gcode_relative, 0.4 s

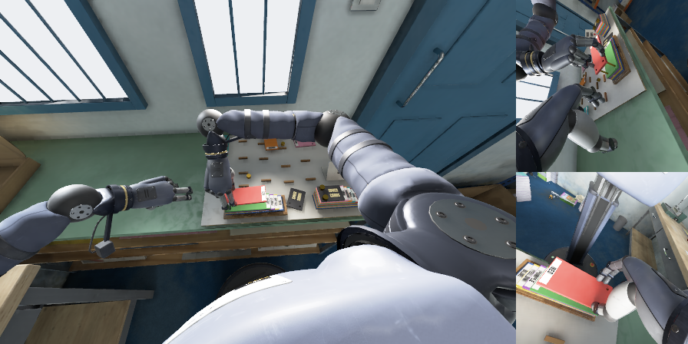R 378 -51 115, -5 -12 -99, -92 39 0, 40, tips 12 19 124, 24 72 125, 7 76 125, -10 43 56, -22 41 51. L 437 119 109, 38 -11 -92, 10 99 -8, 72, tips 15 -3 124, 24 -90 125, 6 -90 126, -10 -40 66, -21 -39 60. Base. Head -23 55. Camera 117 -28 597, 53 -22 -82, -39 -92 0

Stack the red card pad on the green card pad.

T1 G91 G1 X0.5 Y0.7 Z-4.9 A-0.4 B0.2 C0.5 S24.7
